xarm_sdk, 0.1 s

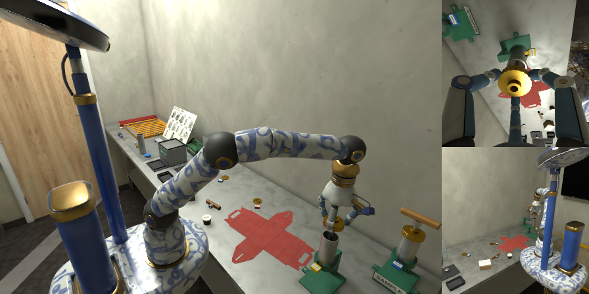R 471 -358 281, 8 3 -100, -72 69 -3, 53, tips 0 -36 146, 29 17 146, -30 17 146. Base. Camera -135 -626 789, 53 75 -40, 81 -58 -2
arm.set_servo_cartesian([470.6, -358.2, 280.8, -178.2, 4.4, -133.5])
arm.set_gripper_position(320)
arm.move_thumb(0.0, -35.6, 145.8)
arm.move_index(29.3, 17.0, 145.7)
arm.move_middle(-29.9, 17.4, 145.8)
base.move(0.0, 0.0, 0.0)

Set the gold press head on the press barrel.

arm.set_servo_cartesian([469.7, -358.0, 271.5, -178.2, 4.4, -133.5])
arm.set_gripper_position(230)
arm.move_thumb(0.0, -24.7, 142.9)
arm.move_index(15.5, 8.9, 140.7)
arm.move_middle(-16.1, 8.9, 140.8)
